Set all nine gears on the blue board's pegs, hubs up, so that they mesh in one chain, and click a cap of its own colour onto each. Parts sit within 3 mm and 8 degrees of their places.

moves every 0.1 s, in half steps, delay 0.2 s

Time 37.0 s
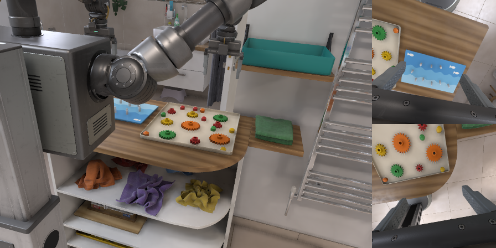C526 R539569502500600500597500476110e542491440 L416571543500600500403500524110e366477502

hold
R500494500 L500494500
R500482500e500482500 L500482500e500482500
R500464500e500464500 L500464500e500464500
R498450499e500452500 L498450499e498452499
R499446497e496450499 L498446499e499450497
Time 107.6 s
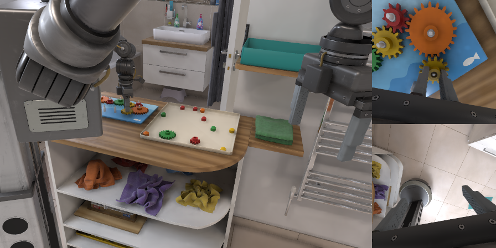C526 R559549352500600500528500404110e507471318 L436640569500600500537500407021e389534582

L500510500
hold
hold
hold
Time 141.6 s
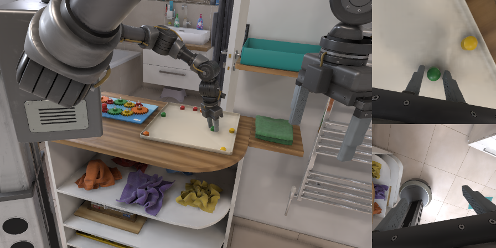C526 R560549352500600500528500404110e507471319 L544648545521597513552500415038e480550554

hold
L500498500500500500474
hold
hold
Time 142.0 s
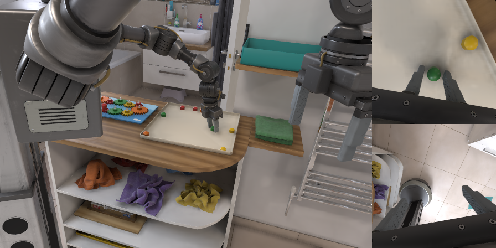C526 R559549352500600500528500404110e507471319 L544648545521597513552500415038e480550554

L500500500
hold
hold
L500492500
L500474500
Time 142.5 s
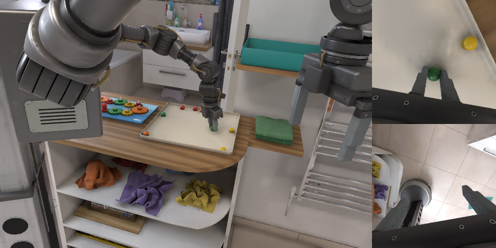C526 R559549352500600500528500404110e507471319 L544648545521597513552500415025e480550554

L486452503
L462434509500498500500
L432438515500496500500
L407456521497494501500e432464562
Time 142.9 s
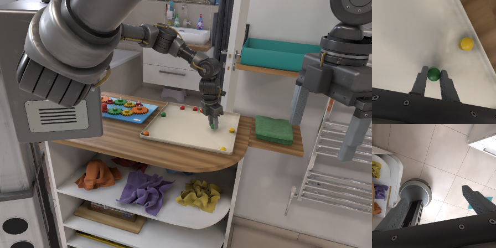C526 R560549352500600500528500404110e507471319 L544643545521597513552500415025e479547556

L388478526497492501500
L382488528499492502500
L379494527500492500500
L381494526500494500500
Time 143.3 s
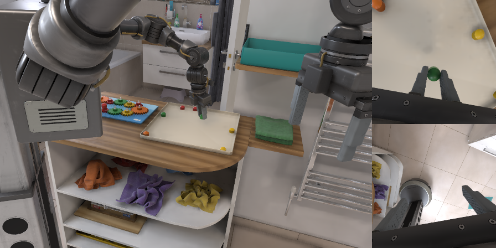C526 R559549352500600500528500404110e507471319 L527634549521597513555500417025e466540568

L381494526499494502500
L381494528499494502500
L381494526499494502500
L381494528500492500500e387488528
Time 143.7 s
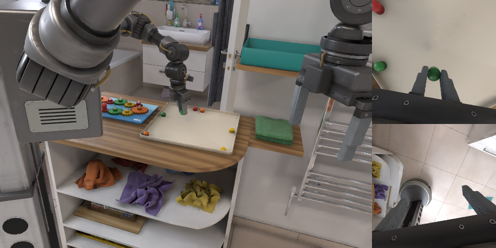C526 R560549352500600500528500404110e507471319 L504632554520597514559500419025e447539579

L381494526500492500500
L381494526500494500500
L381496526499494502500
L381496526499494502500
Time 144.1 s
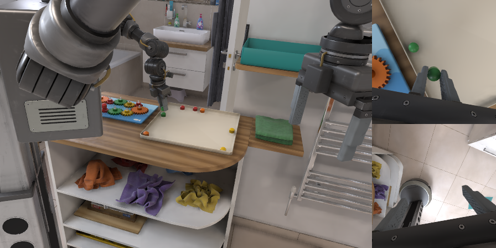C526 R560549352500600500528500404110e507471319 L481631559520597515563499422025e425537584

L383496527500492500500
L383496527500492500500
L381496526500492500500
L381498526500494500500e354482450
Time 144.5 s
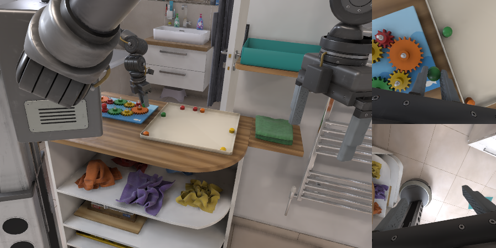C526 R559549352500600500528500404110e507471319 L457630564518597516566500425025e398535584

L384502525500494500500e363484438
L388512524500494500500e373490433
L409522519500494500500e410490449
L444532513500494500500e454500470
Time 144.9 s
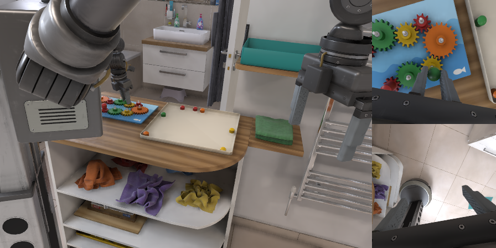C526 R559549352500600500528500404110e507471319 L437630569518597517569500428025e370532575

L476528506
L494516504
hold
hold
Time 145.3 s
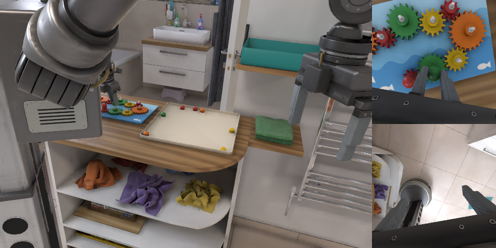C526 R559549352500600500528500404110e507471319 L421635572517597517572500431025e358531568

hold
hold
L500504500
L500508500
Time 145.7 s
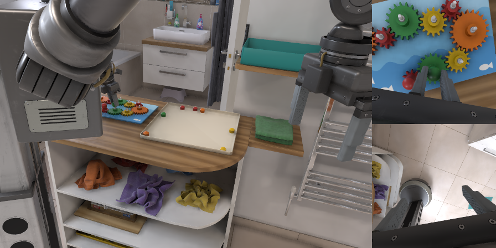C526 R559549352500600500528500404110e507471319 L421635573517597517572500431025e358531568

L500514500
L500516500
L501518498
L500518500
